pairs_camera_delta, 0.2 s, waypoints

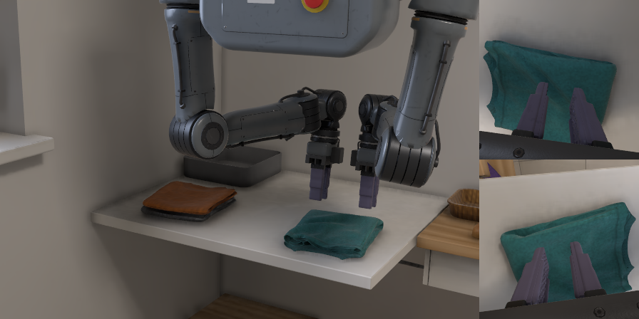R 290 96 1661, -9 99 11, -42 6 -91, 28. L 184 80 1707, -9 99 11, 43 -6 90, 28. Base. Camera 603, 1 -97 -26

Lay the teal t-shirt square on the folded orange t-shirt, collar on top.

R: position x=+0 y=+0 z=+1 rotation rx=+0.1 ry=+0.0 rz=+0.0 | L: position x=+0 y=+0 z=+1 | base forward=+0 left=+0 turn_left=+0.0
